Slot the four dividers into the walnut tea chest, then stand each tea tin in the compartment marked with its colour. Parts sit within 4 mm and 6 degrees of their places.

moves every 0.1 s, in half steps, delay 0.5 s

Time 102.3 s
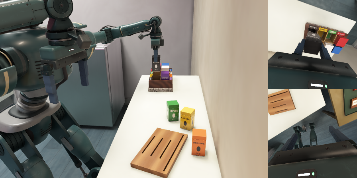C523 R454561389500600500455500411110e392519349 L526596579499600500514500599047e455559594

L498552500
L500556500
L500556500e496504501
L500556500e498510499
L500550502e500502500
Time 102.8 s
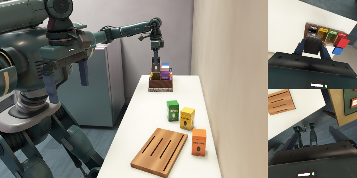C523 R454561389500600500455500411110e392519349 L526600578499600500514500599047e454559594

L500536502e500498500
L498524500
L501508498
hold
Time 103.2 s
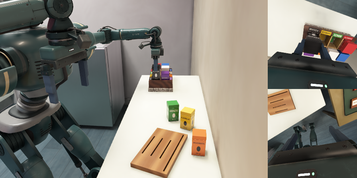C523 R454561389500600500455500411110e392518349 L526613578499600500514500599047e453560594

hold
hold
L500500500500500500514
hold
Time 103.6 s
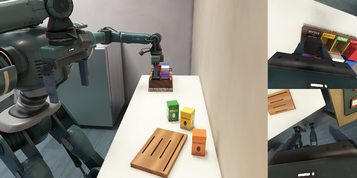C523 R454561389500600500455500411110e392518349 L526620578499600500514500599047e453560594

hold
hold
hold
hold
L500484500
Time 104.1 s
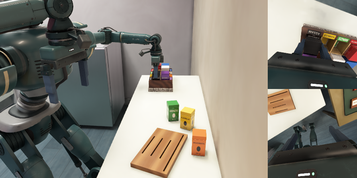C523 R454561389500600500455500411110e392518349 L526620578500600500514500599054e453560594

L500466498500502500506
L501458489500508500500
L504460474500516498500
L508470442499534496500
L514480414499550494500
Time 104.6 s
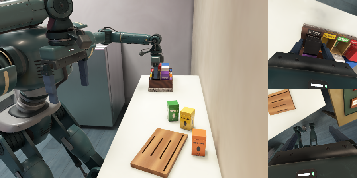C523 R454561389500600500455500411110e392518349 L526620578499600500514500599061e453560594

L516488399500560494500
L515494395500562494500
L515496393500564494500
L515496393500564492500
